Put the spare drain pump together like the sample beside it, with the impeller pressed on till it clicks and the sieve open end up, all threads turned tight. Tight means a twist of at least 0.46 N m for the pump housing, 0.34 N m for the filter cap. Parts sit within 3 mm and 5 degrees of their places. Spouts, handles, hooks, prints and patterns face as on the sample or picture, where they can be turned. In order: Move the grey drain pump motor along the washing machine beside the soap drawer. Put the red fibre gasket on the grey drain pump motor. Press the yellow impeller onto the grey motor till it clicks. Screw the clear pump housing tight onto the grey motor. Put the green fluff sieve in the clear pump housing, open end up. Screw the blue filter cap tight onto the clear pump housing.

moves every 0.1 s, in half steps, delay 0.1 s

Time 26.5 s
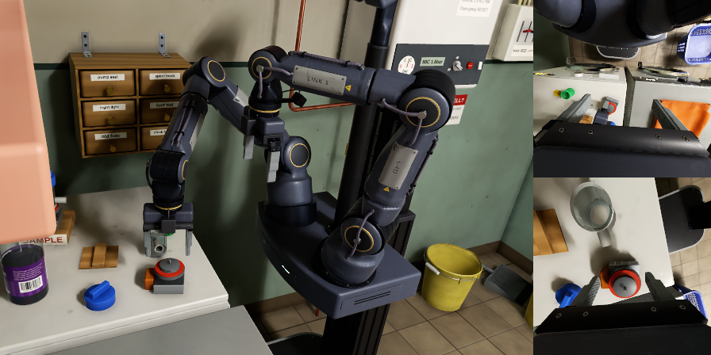C526 R456673483500600500598500518082e467583552 L506613484500600500544500410110e579557456

R469486599500514500500e512476581
R469494602500514500500e515480579
R469498602500516500500e519482576
R471498601500516500500
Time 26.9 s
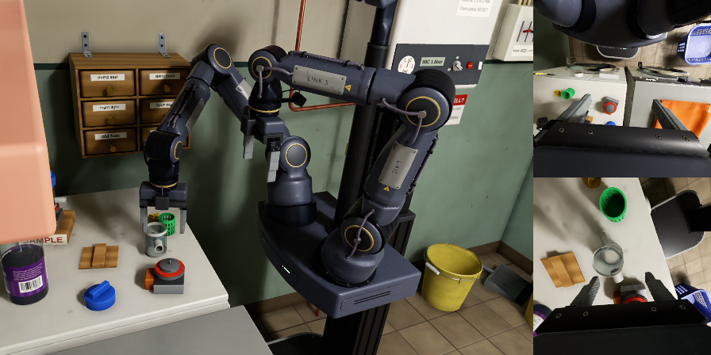C526 R448671506500600499600500506082e471576572 L506613484500600500544500410110e579557456

R471498601502516500500
R471498601502516500500
R469498601500516500500
R469506599500514500500
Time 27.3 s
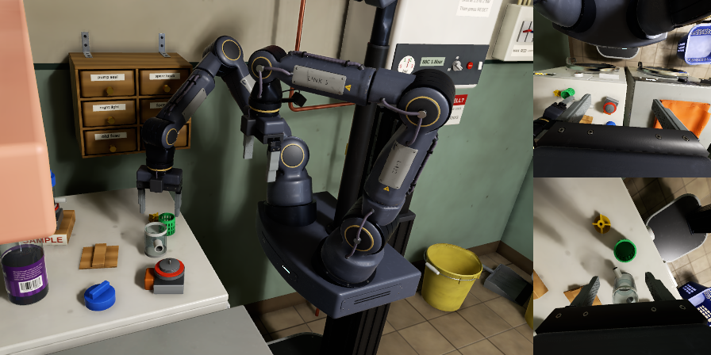C526 R442670524500600500600500496082e475574582 L506613484500600500544500410110e579557456

R472520591500514500500
R479536576502512500500
R483544560502510500500
R487544545500506500500
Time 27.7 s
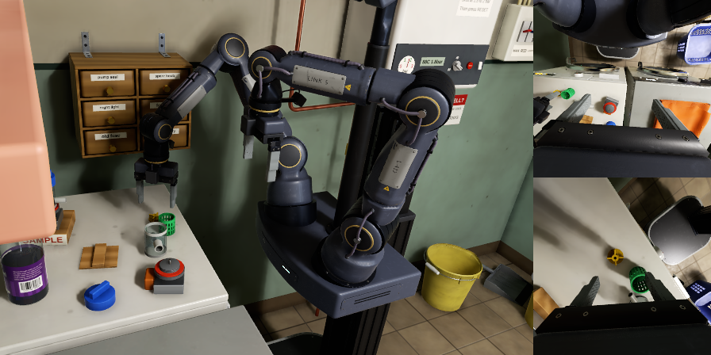C526 R436676541500600500599500487082e479573590 L506613485500600500544500410110e579557456

R494532525500504500500
R498520514
hold
R502500500
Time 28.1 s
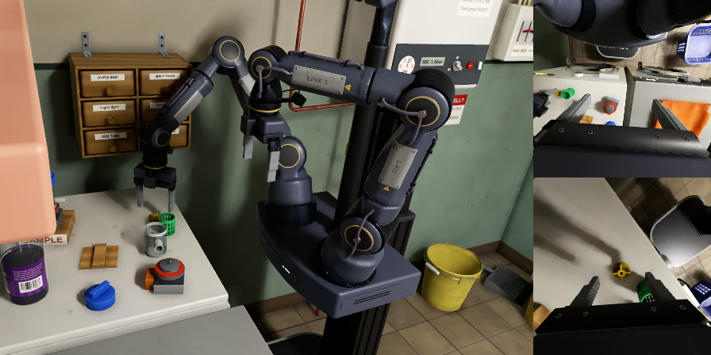C526 R435682547500600500599500484082e477575591 L506613485500600500544500410110e579557456

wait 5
R502498498
hold
hold
hold
R502504500500500502478
R502510500
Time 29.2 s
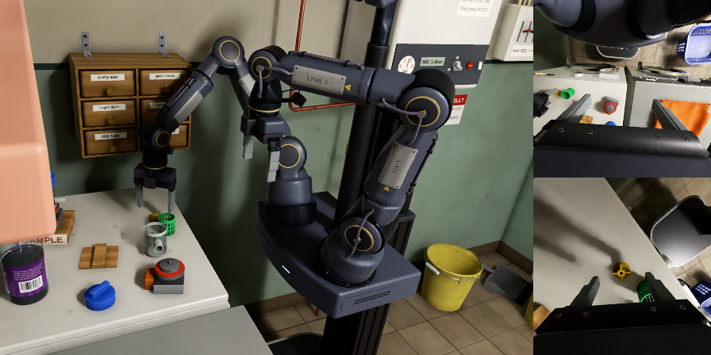C526 R435682546500600500599500484082e477575591 L506613485500600500544500410110e579557456

R502520500500500500500
R500526500
R500530500
R502526500
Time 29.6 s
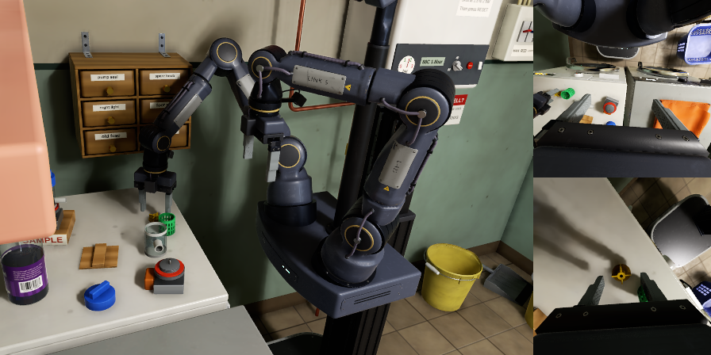C526 R435686546500600500599500484060e475577591 L506613485500600500544500410110e579557456

R502520498
R502512500
hold
R502500500
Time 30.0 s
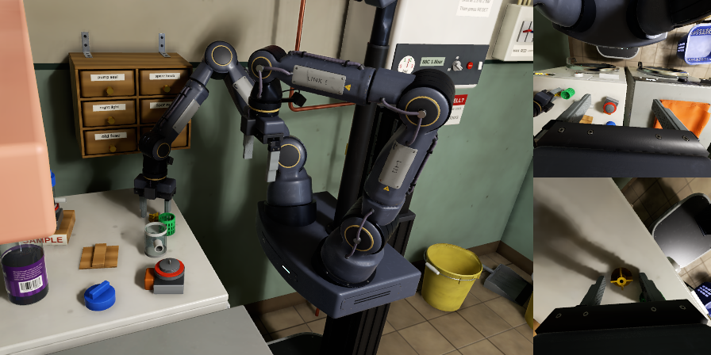C526 R434691546500600500599500484060e472579590 L506613485500600500544500410110e579557456

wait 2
R502498500500500500460
R502498500500500500460
R502498500500500500460
hold
R502498498500500500460
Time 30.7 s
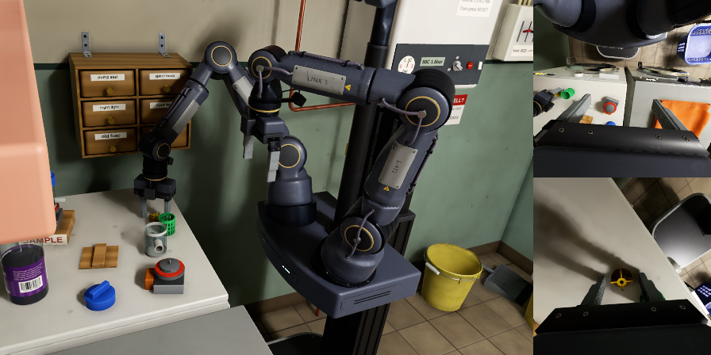C526 R434691546500600500599500484052e472579590 L506613485500600500544500410110e579557456

R502498498500500500462
hold
hold
R502494500
R502488500e505500509
